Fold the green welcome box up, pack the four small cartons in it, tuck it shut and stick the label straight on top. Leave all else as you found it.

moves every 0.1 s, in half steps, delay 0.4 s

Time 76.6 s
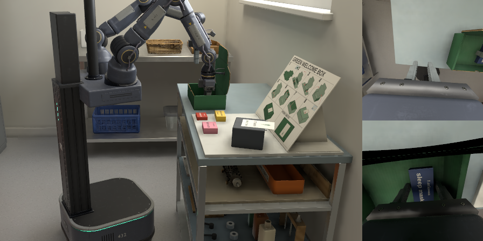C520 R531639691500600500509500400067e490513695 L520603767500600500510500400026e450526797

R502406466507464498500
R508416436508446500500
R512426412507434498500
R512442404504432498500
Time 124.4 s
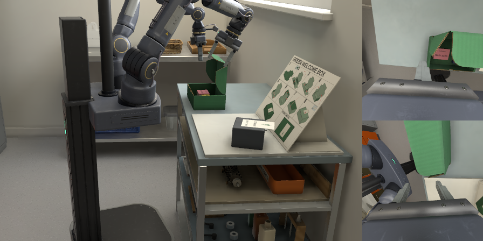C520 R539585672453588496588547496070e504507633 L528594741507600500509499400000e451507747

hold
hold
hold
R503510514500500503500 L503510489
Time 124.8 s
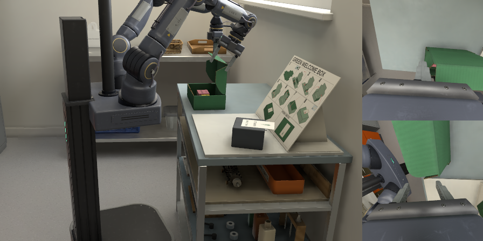C520 R540588671452587495587548496070e506508634 L543589740499600500509500400000e466514745

R506518528500498506500 L505520477500498500500
R504514528 L505516477
R498504520 L502504480
R495498511500500500500 L498498484
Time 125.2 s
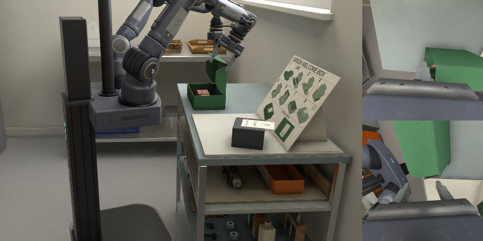C520 R540588672452587495588548496070e506508634 L543589740500600500509500400000e466514745

R493498507501500499500 L495498487
R480504503504500484500 L483500489
R462512502506498467500 L463502487
R442524500507498452500 L443508484
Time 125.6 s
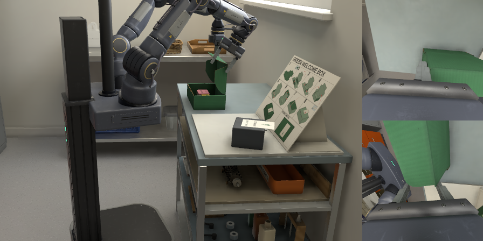C520 R541590677449586494586550497070e509512638 L544592736500600500510500401000e468515744

R434534500508498442500e394434463 L433518483
R429544499507498446500 L429530482
R429550499506498459500 L430540483
R438552499505496477500 L440546485
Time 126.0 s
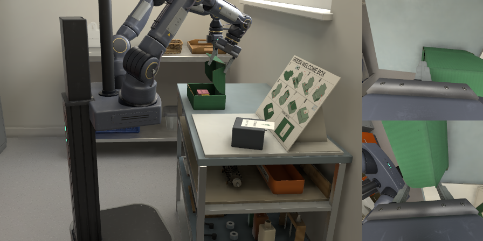C520 R537592677460592495592540496070e503507636 L541592735500600501511501401000e465513744

R445550500 L449550484
R456548500 L459548485
R466540504501504501500 L469542487
R478524515500538500500 L483524486
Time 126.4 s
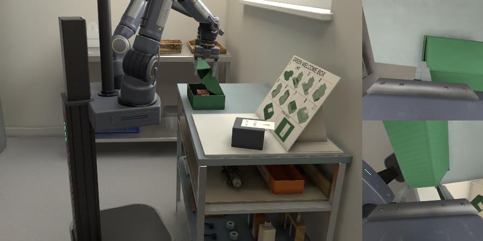C520 R523601675497600499600503496070e484496629 L526598734500600501511501401000e455508745

R489508529501576499500
R499500535503594500500
R505500535503600500500e472512553
R511500532503598500500e470516555
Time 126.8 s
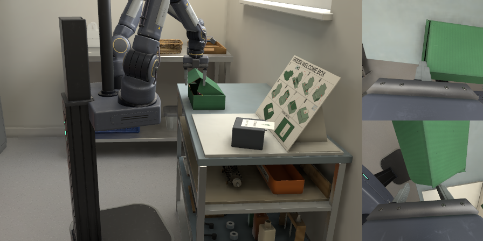C520 R514611675500600499600500495070e481496632 L517608733500600501511501401000e453507746

R516500529503594500500 L497498492
R515500522501574499500 L497500492
R509502514501550499500 L497502492
R500508508504524498500 L494508492
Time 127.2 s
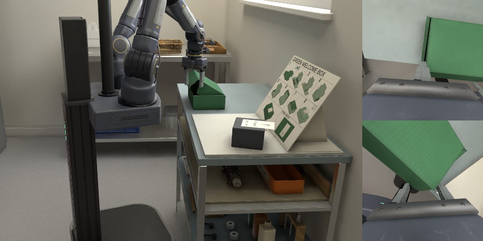C520 R514613680500600499575499434070e475497642 L516610732500600501510501401000e453507746

R493516507 L490516490
R490518504503496500500 L490520490
R489520503503488500500 L491520489
R486520500504472498500 L491520489
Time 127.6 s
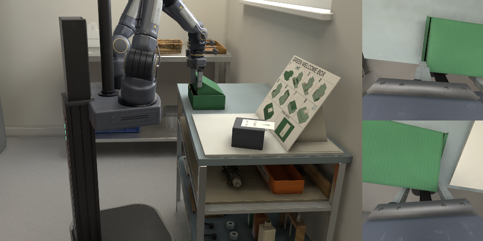C520 R517613684500600498529498404071e471501651 L516610732500600501510501401000e453507746

R484518496504460498500 L493518487
R484518496503462500500 L494518489e507510510
R487516496503470500500 L497516492
R490508490503482500500 L496508502
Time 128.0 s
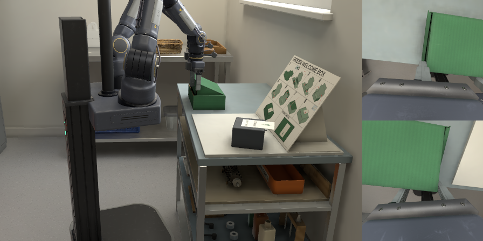C520 R515617684499600498530499405071e472502652 L514614732500600501511501401000e454508746

R488498480 L496494510
R483478459 L496458510
R480454443 L500430494
R480434426 L504446443
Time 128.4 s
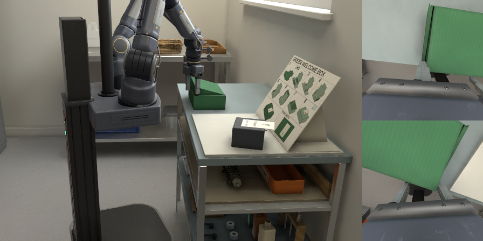C520 R512621682500600499553499415071e475501651 L513618732500600501511501401000e455509748

R487424415 L509478395
R492434424 L510504391
R494450442e477484423 L508514416
R495472470e485494461 L503510456
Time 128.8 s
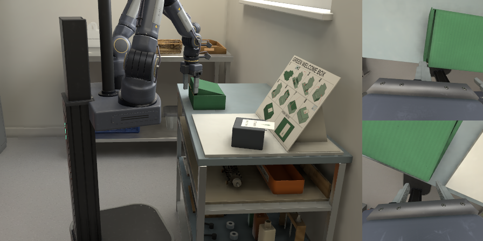C520 R509617675500600500556500417070e472497642 L513611734500600500510500401000e451507747

R497490492 L498502484
hold
hold
hold
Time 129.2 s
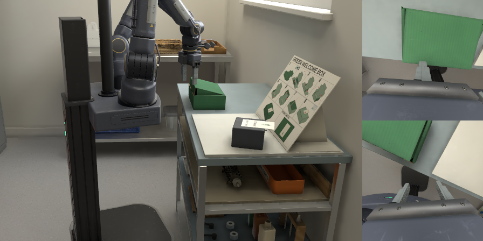C520 R507603660500600501556501417070e466490619 L515610713500600500510500401000e457506740

L503522500500504500500
L506546503500506500500
L503552503500504500500
L499544501
